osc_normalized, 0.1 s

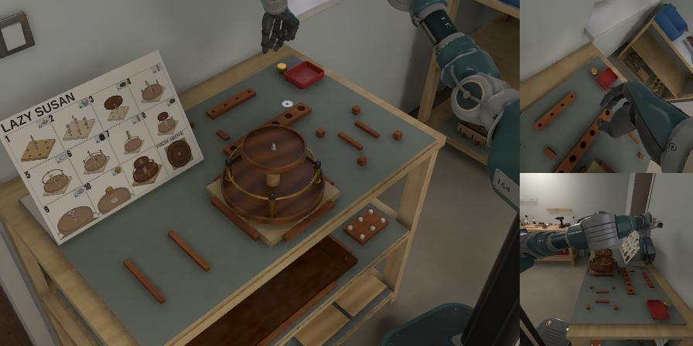R 275 -692 225, 28 6 -96, -84 -47 -27, 24, tips 15 27 124, 24 66 125, 6 66 125, -10 40 66, -22 39 60. Base. Camera 910 469 1066, -33 -63 -70, -89 46 0

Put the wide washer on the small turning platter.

[0.000, 0.000, 0.000, 0.000, 0.000, 0.000, 0.48, 0.000, 0.000, 0.000, 0.000, 0.000, 0.000, 0.000, 0.000, 0.000, 0.000, 0.000, 0.000, 0.000, 0.000, 0.000, -0.019, -0.056, 0.000]
